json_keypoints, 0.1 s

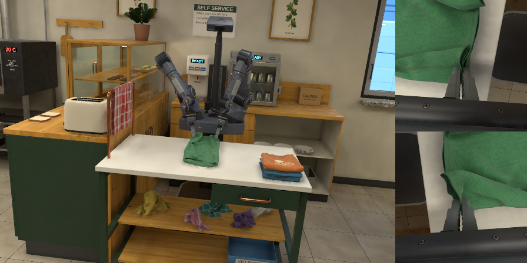R 351 -95 827, 13 21 -97, 99 4 15, 4. L 343 52 826, 15 -20 -97, -99 -4 -14, 3. Base. Camera 2509 166 1452, -96 -11 -27, -13 99 6
{"right": {"points": [335.0, -121.1, 943.0, 339.2, -96.0, 825.1, 362.7, -95.0, 828.6]}, "left": {"points": [324.9, 76.4, 942.2, 331.3, 51.8, 824.4, 354.3, 52.8, 827.7]}, "base": [0.0, 0.0, 0.000]}

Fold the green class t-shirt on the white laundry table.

{"right": {"points": [332.7, -120.7, 958.8, 334.8, -95.4, 840.9, 357.9, -94.4, 843.8]}, "left": {"points": [322.0, 76.4, 957.8, 328.3, 51.6, 840.2, 348.7, 52.4, 842.9]}, "base": [0.0, 0.2, 0.000]}
